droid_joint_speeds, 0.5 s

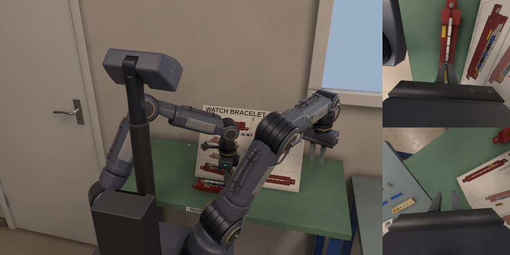R joints 32 8 7 77 -19 87 -1, 383 -473 180, 0 0 -100, 41 91 0, 23. L joints -50 47 7 83 -18 69 -25, 347 -160 56, 0 1 -100, 100 0 0, 5. Torso joints 483. Base. Camera -766 -379 887, 84 27 -47, 29 -96 -3

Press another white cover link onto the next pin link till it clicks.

[0.00, 0.00, 0.00, 0.00, 0.00, 0.00, 0.00, 0.79, 0.00, 0.02, 0.00, 0.02, -0.01, -0.04, 0.01, 1.00, 0.000, 0.000, 0.000, 0.000]
